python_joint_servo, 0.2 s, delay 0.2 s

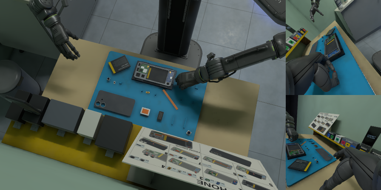R joints -19 71 22 112 113 -55 -16, 433 -322 142, 0 50 -87, 87 43 25, 81, tips 13 -10 103, 18 89 104, 3 90 105, -11 90 102, -24 88 86. L joints 97 56 -124 118 94 -27 -22, 418 134 19, 0 0 -100, -26 96 0, 0, tips 15 -29 91, 15 -48 92, 5 -37 62, -8 -34 55, -18 -33 50. Torso joints 765. Base. Camera 855 113 1068, -30 -12 -95, -28 96 -3
right.servo_j([-0.324, 1.234, 0.385, 1.958, 1.964, -0.960, -0.286])
right.gripper.move(0.081)
right.move_thumb(0.013, -0.010, 0.103)
right.move_index(0.018, 0.089, 0.104)
right.move_middle(0.003, 0.090, 0.105)
right.move_ring(-0.011, 0.090, 0.102)
right.move_little(-0.024, 0.088, 0.086)
left.servo_j([1.693, 0.974, -2.167, 2.064, 1.636, -0.478, -0.378])
left.gripper.move(0.000)
left.move_thumb(0.015, -0.029, 0.091)
left.move_index(0.015, -0.048, 0.092)
left.move_middle(0.005, -0.037, 0.062)
left.move_ring(-0.008, -0.034, 0.055)
left.move_little(-0.018, -0.033, 0.050)
torso.move(0.765)
base.move(0.000, 0.000, 0.000)

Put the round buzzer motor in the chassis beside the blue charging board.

right.servo_j([-0.325, 1.234, 0.387, 1.958, 1.963, -0.960, -0.286])
left.servo_j([1.711, 0.982, -2.160, 2.078, 1.644, -0.496, -0.371])
left.gripper.move(0.001)
left.move_thumb(0.015, -0.032, 0.090)
left.move_index(0.015, -0.045, 0.091)
left.move_middle(0.005, -0.037, 0.058)
left.move_ring(-0.009, -0.034, 0.051)
left.move_little(-0.017, -0.034, 0.047)
